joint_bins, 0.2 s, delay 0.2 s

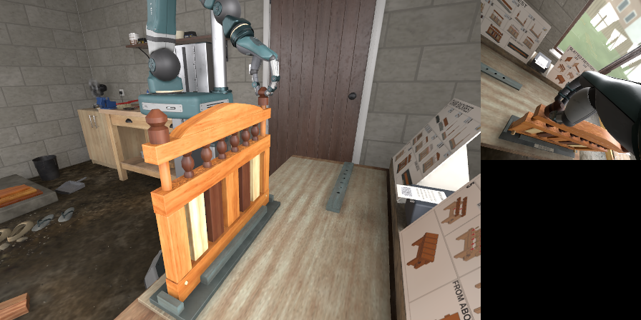R joints -78 4 128 9 0, 142 458 1157, 1 2 -100, 20 98 2, 22, tips 14 27 124, 21 64 126, 3 65 125. Torso joints 756. Base. Camera 750 740 1199, -81 -48 -34, -50 86 -2

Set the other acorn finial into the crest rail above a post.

127 132 131 119 122 20 128 125 129 128 130 129 128 129 128 128 128 128 128
